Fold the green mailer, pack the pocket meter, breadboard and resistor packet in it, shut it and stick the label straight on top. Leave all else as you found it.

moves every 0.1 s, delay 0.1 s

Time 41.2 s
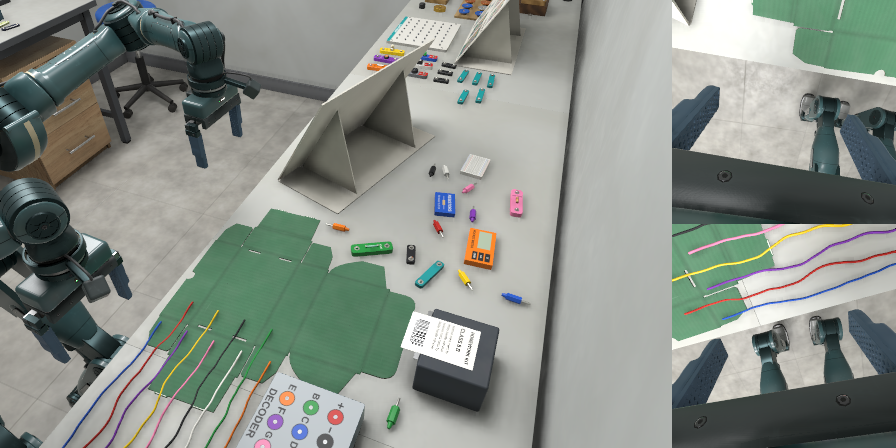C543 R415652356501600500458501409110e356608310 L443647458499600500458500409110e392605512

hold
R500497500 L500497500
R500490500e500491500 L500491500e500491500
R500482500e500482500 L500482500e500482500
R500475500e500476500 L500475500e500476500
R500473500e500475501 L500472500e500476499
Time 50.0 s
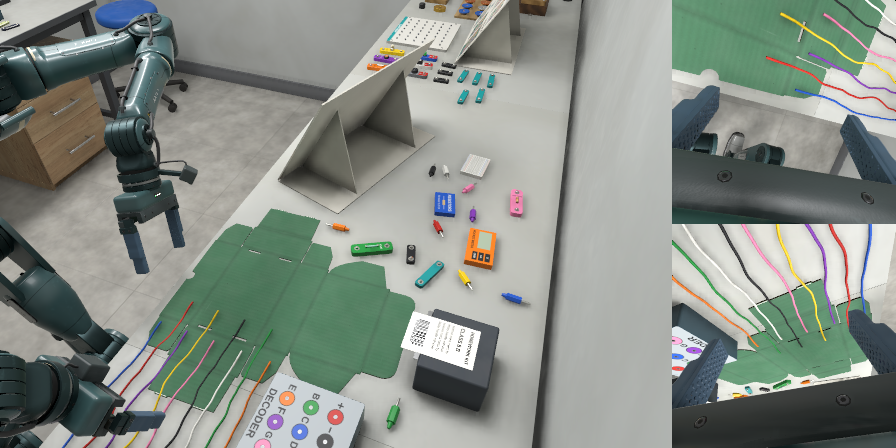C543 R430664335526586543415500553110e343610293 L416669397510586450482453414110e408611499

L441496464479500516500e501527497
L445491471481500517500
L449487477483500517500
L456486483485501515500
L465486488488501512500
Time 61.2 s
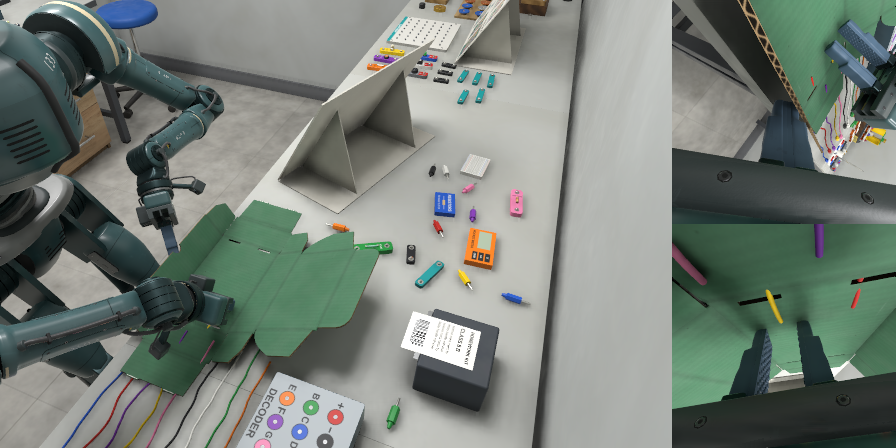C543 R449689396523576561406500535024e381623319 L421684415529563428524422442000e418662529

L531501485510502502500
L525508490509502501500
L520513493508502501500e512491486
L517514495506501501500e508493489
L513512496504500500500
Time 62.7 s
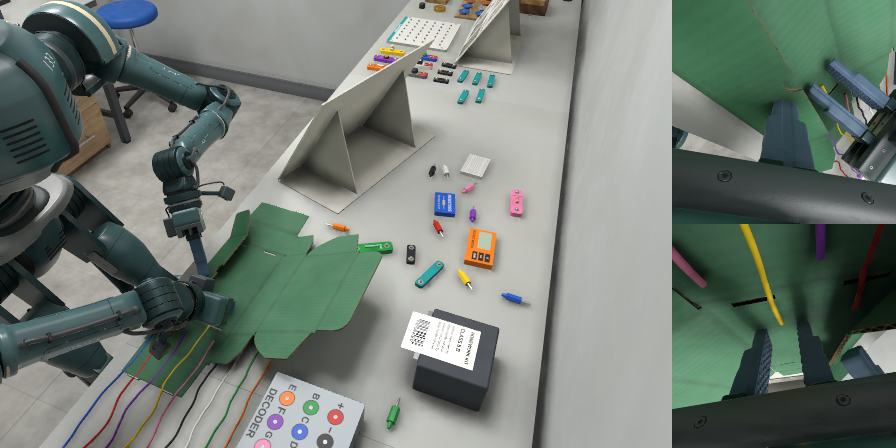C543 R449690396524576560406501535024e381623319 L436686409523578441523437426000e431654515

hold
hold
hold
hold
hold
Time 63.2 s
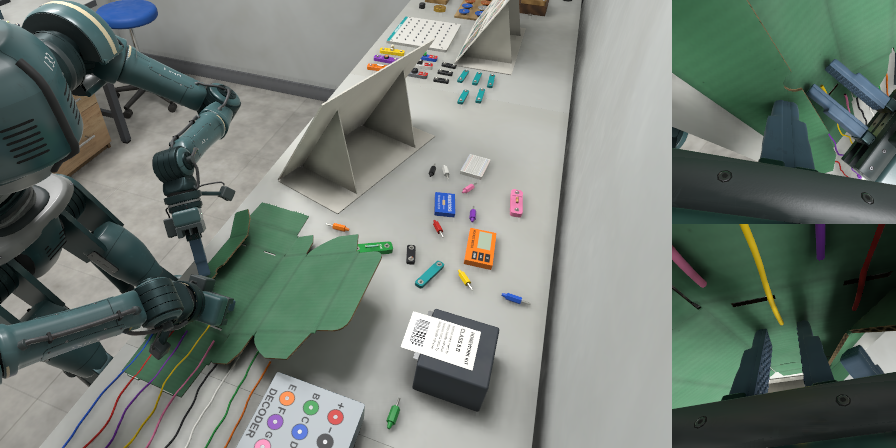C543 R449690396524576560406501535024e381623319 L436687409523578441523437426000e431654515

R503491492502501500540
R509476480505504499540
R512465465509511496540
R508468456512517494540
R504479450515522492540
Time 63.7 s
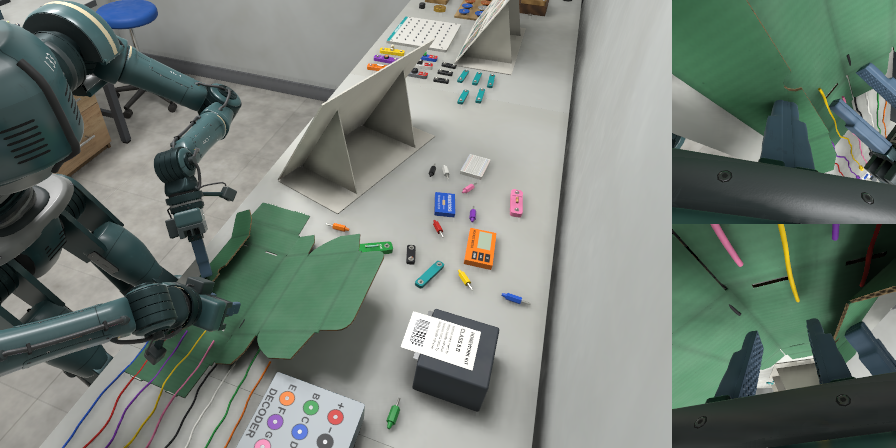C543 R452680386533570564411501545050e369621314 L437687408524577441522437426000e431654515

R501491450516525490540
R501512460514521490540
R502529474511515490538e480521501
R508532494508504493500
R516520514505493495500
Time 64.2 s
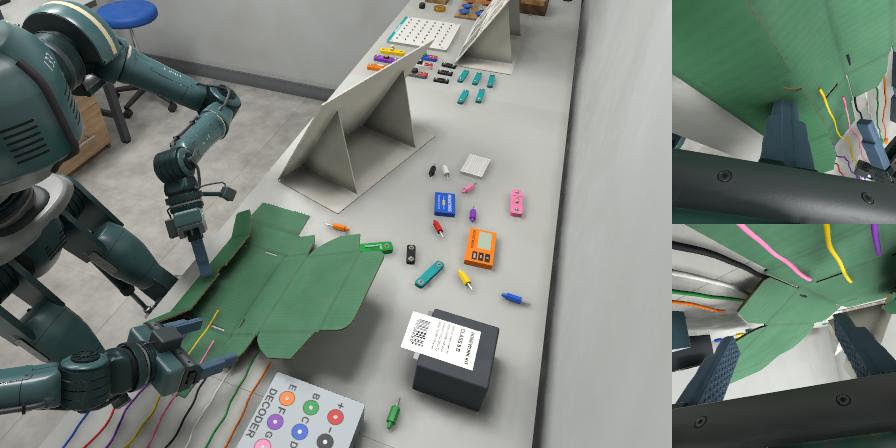C543 R452684367564546561431500572095e353629312 L437687408524577441522437426000e431654515

R520508526503487497500e526529513
R519503527502486498500e526525514
R512502518501490499500e518516510
hold
hold
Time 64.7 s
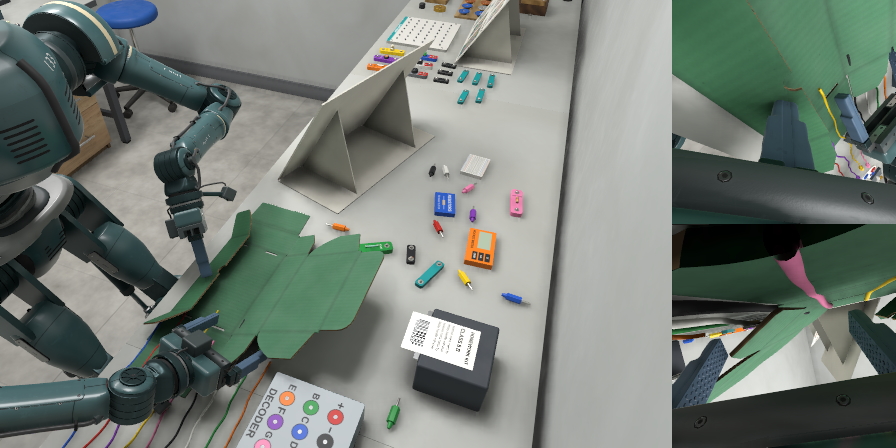C543 R460687377553541574419500558110e363639317 L437687408524577441522437426000e431654515

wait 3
R501501500
hold
R501501499
R501501499
hold
hold
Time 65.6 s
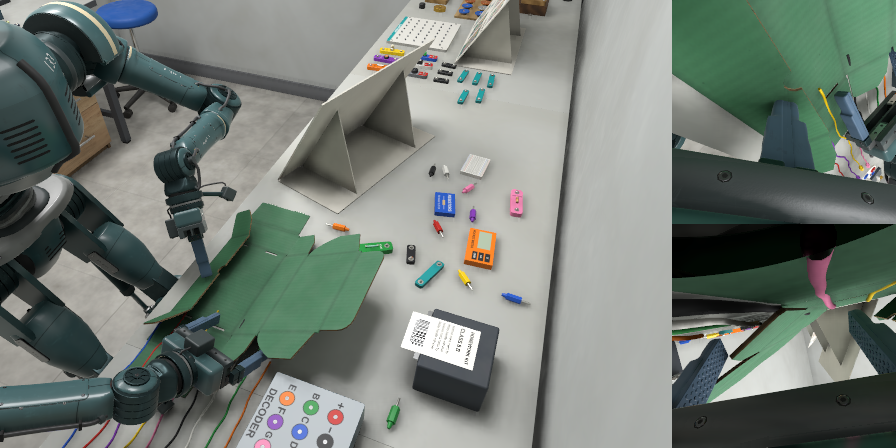C543 R461687377553541574418500558110e364639317 L437687408524577441522437426000e431654515

R501494501501498500460
R501487502501495500460
R502483502501494499460
R501483502501494499460
R500484504502493499460
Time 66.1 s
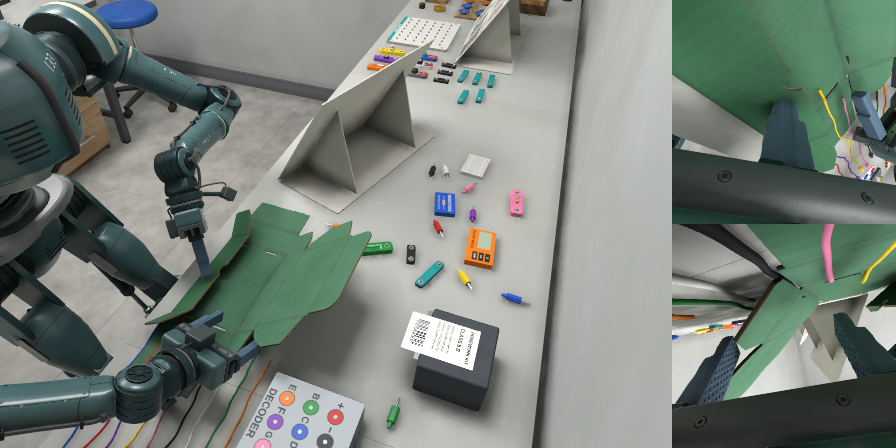C543 R461682377548539578415500553081e365638317 L437687408524577441522437426000e431654515

R499487506503491499460
R497497509503491498460
R494506511503492498460
R491512512502494499460e500514506
R491512510501497500460e497513505
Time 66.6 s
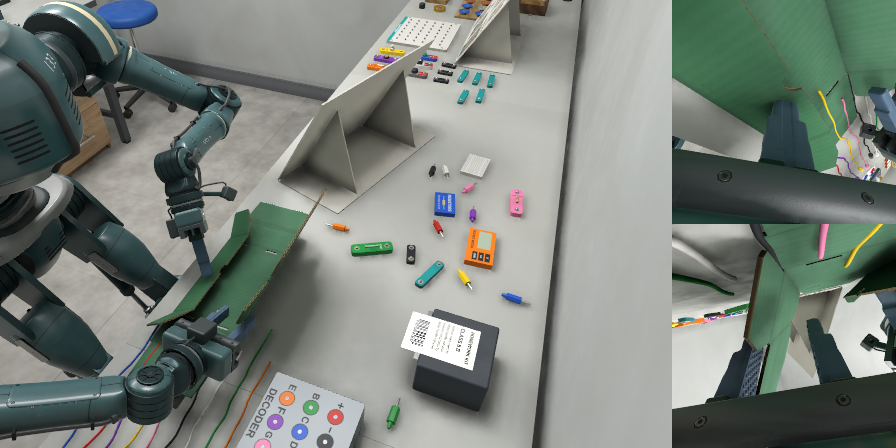C543 R459680381538534586408500540032e368640319 L437687408524577441522437426000e431654515

R493509507
hold
hold
hold
hold
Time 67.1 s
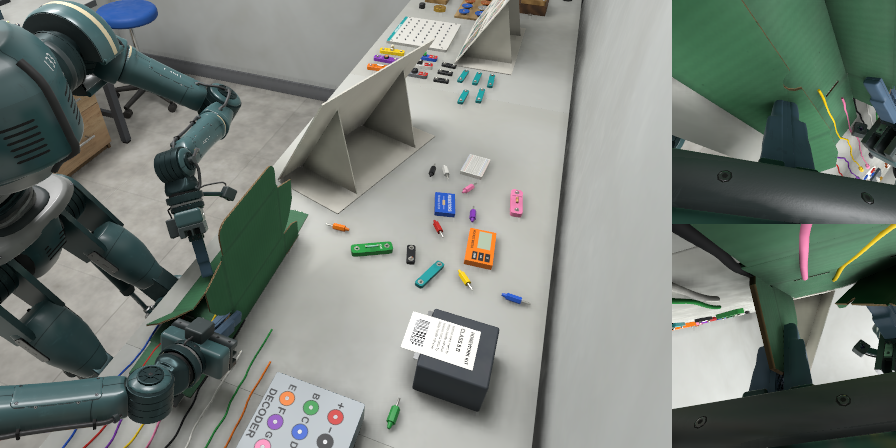C543 R457681383537534587408500539003e367642320 L437687408524577441522437426000e431654515

R500502500 L494495503495500500500
R501502500 L489484507490500499500
R501501499499500500500 L484478513489500498500
R500501498499499500500 L484476518491501497500
R500501495500496500500 L490475526496503496500e496485532
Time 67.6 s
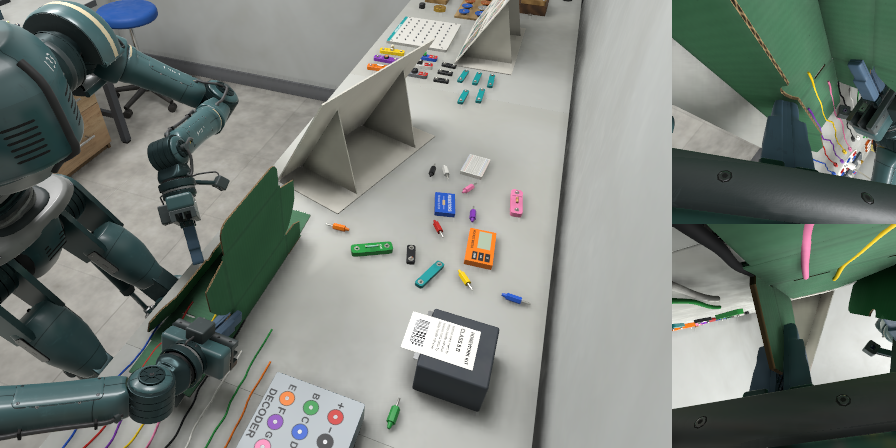C543 R458681383536534587407500538002e367642320 L432678413526568431520427435000e427655525

R499501494499494500500 L498477533500506495500
R499501493499493499500 L506485536502506495500
R498502493499492499500 L511495536503506496500
R498501492499492499500 L514502535503505496500
R498501492499492500500 L516508533503505495500
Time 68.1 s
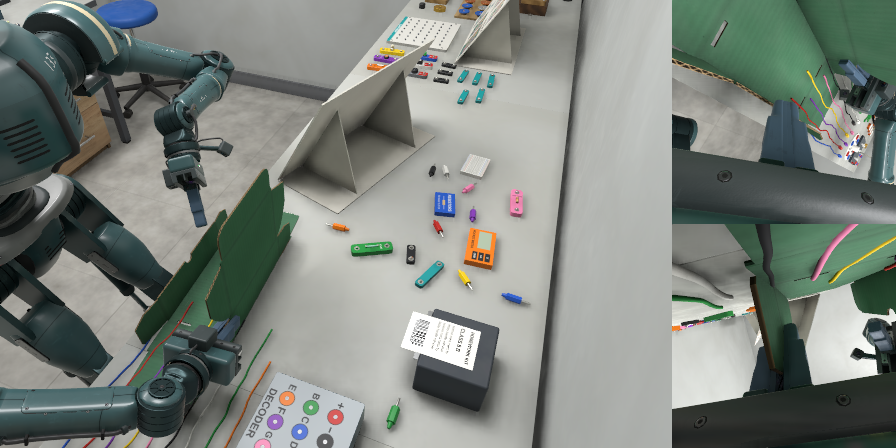C543 R457681380526534591404500527002e371642321 L434672430525567430509427433000e424645541

R498501493500493500500 L518513529503506495500
R498501494500494500500 L521518525503507496500
R499503496499496499500 L520516520503506497500
R500504499499498499500 L516511516502504498500
R500505499 L509506509501502499500
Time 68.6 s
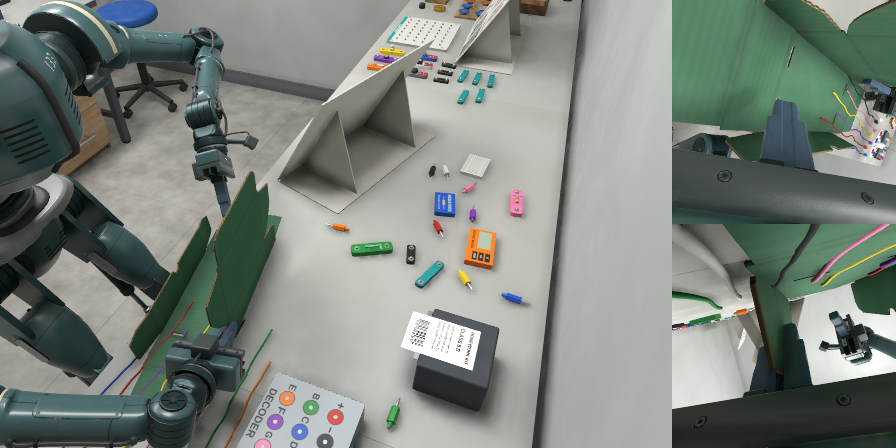C543 R456681377517534593402500518002e375643323 L444679443523568431496430429000e417636554

hold
hold
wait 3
L500501499500501500500
hold
hold
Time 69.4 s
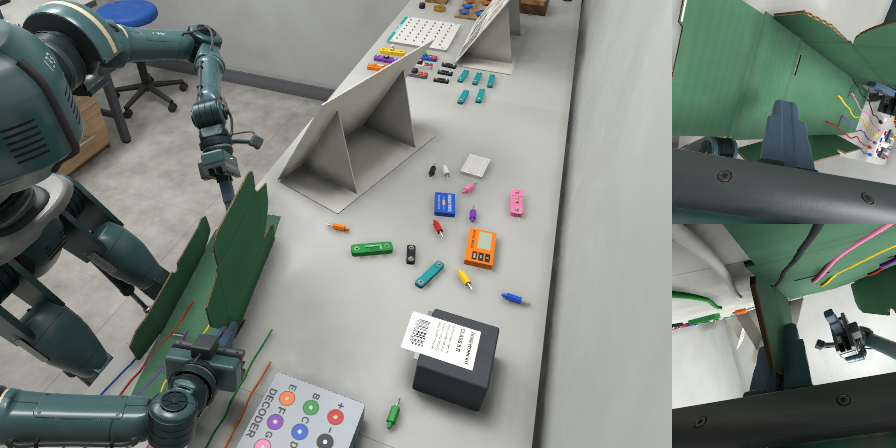C543 R456681377516534593402500518002e375643323 L445680444522568431495430429000e416634556

L501500499
hold
L504502500e502497500
L518508504500502500500e504495498
L535515507501504499500e507495496
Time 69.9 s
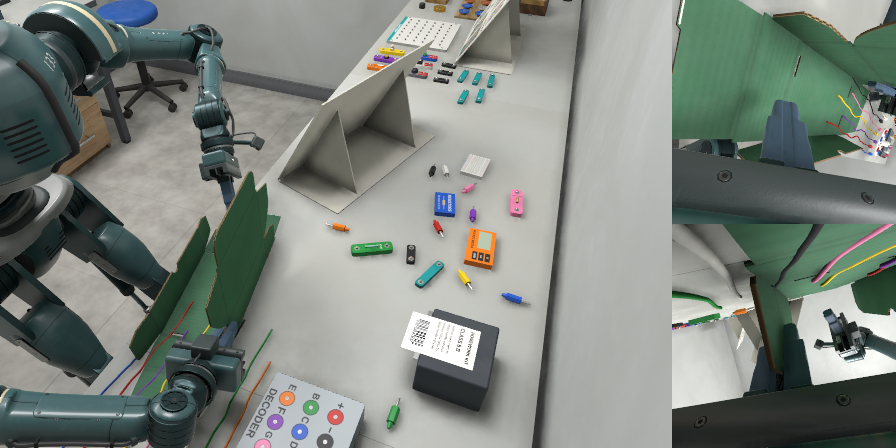C543 R456681377516534593402500518002e375643323 L446680444522568430494430429000e416634555

L544518506501504499500e511497492
L544517503501504499500
L541513497500504499500
L534509490500504499500
L513506479
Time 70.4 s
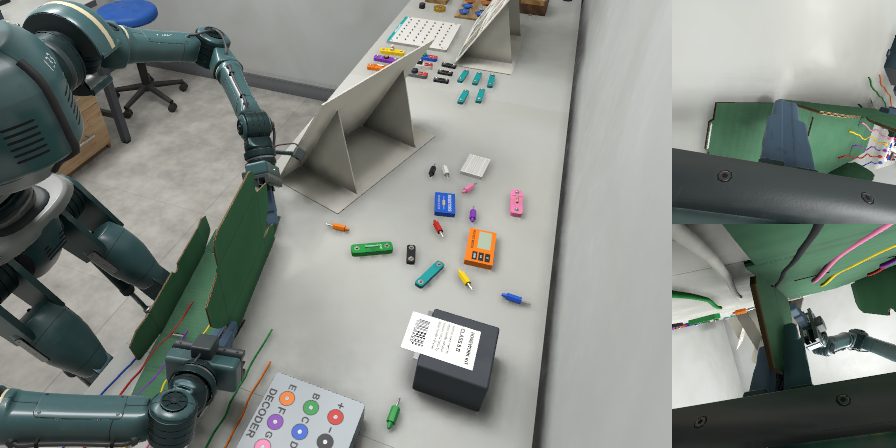C543 R456681377516534593402500518002e375643323 L467688445518568429488430429000e422634550

L491505471501501500500
L471504476502499499500
R500505499499500500500 L461502484502498497500
L461501477502498496500
L470501467503497496500
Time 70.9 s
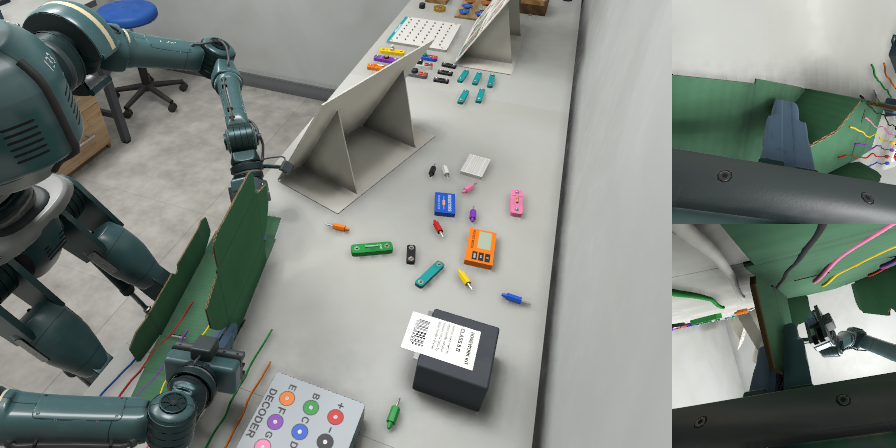C543 R456681376516534593402500517002e375643323 L456690433521570431485433427000e425640543

L487500459504496495500
L500500457504496495500e516518456
L510500465503497496500e515509461
L514500476503497497500e511503472
L511500488
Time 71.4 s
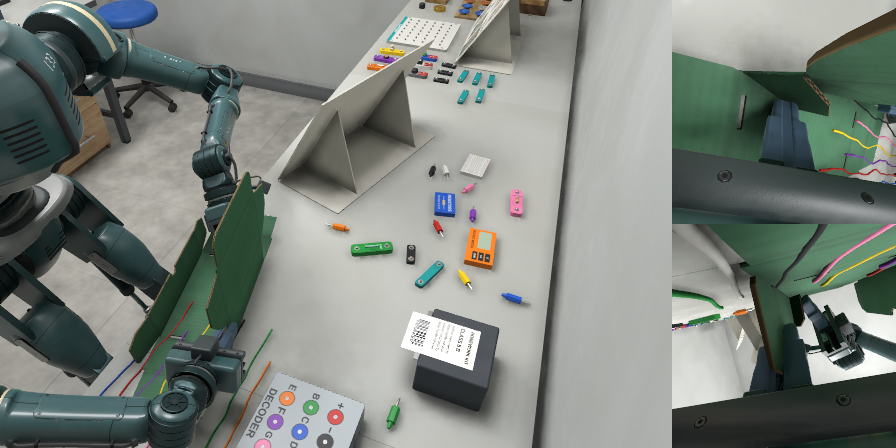C543 R456681376516534593401500517002e375643323 L454690416529572437485438423000e431647527

L503500498500500499500
L492501516498502502500
L484501532497503504500
L488499545496503505500
L494497550498504506500
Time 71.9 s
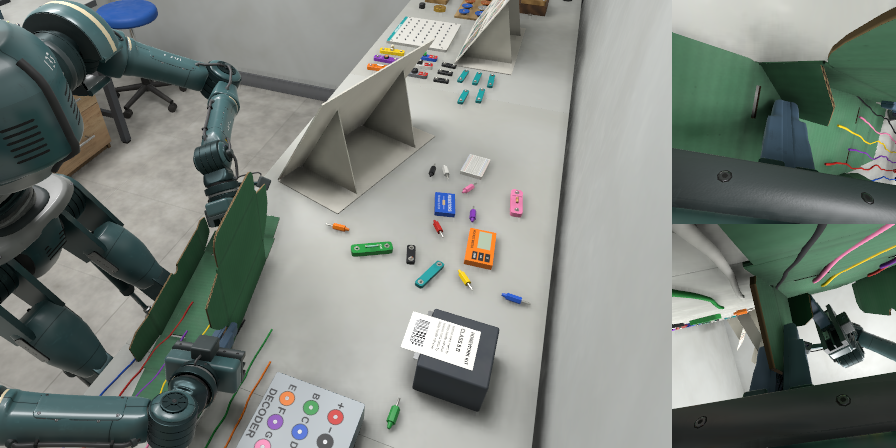C543 R456681376516534593402500517002e375642323 L452690425525571435485436425000e427645536

L487496550505509512500
L472495548512514518500e496461528
L459494545515517522500e497466521
L451494540516518522500
L442496521511513516500
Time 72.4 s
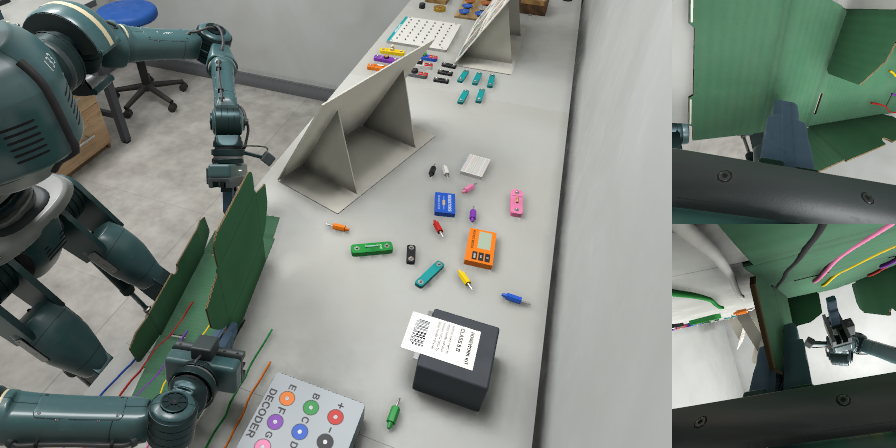C543 R456681376516534593402500517002e375643323 L437687449489584447485446417000e423629550

L436499498506506508500
L446503474
L466505459
L496508468500501500500e520510470
L521510488e509501488
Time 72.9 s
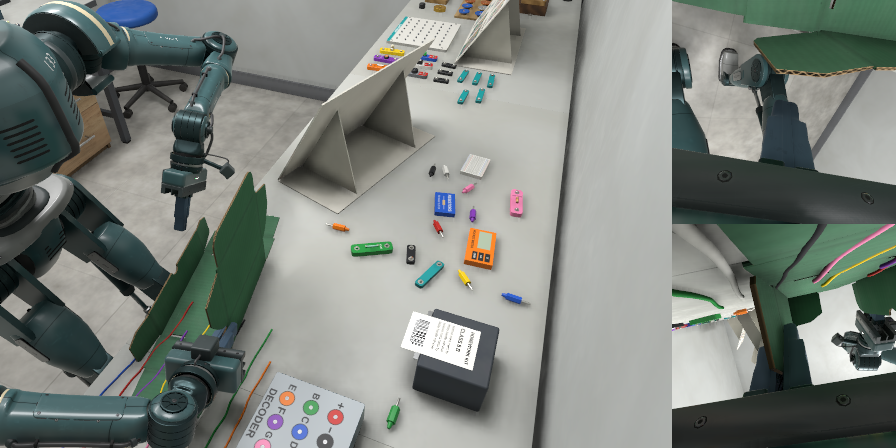C543 R456681376516534593402500517002e375643323 L415688440480586452484449415000e428634543

L537507507
L542502514
L544499507501500500500
L543500493504500500500
L535500475507501501500
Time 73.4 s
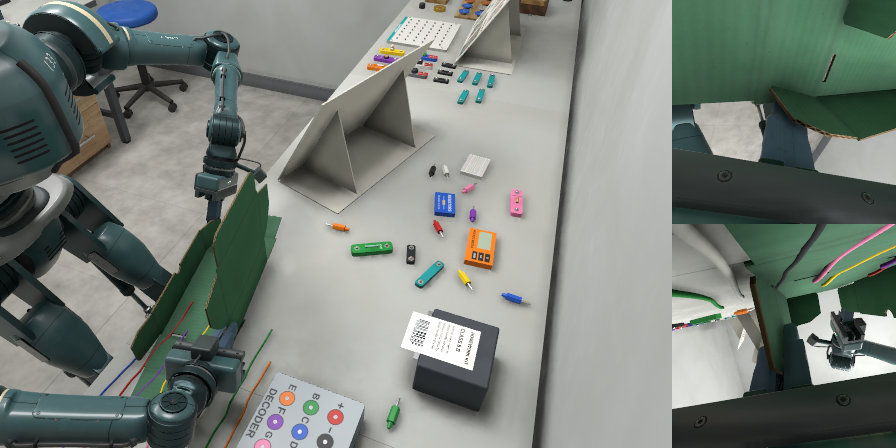C543 R456681376517534593402500518002e375643323 L434690441480586454483450415000e430633541

L524499463510501501500
L508499457513501501500e526495440
L493500457514501500500e521492439
L482501466511501500500e513494451
L479501478508500500500
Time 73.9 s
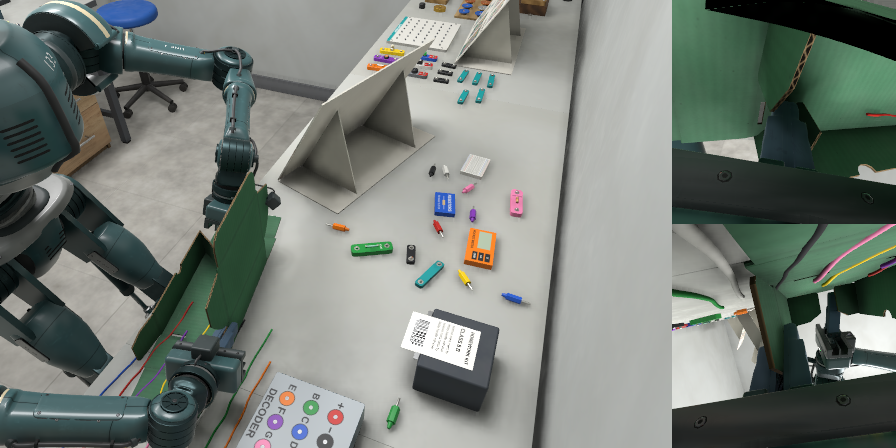C543 R456681377516534593402500517002e375642323 L438690421478594474481470407000e443631510

L485500490505500500500
L495500497501500500500
L510500508496499500500
L521500518492499500500
L523499529491500500500
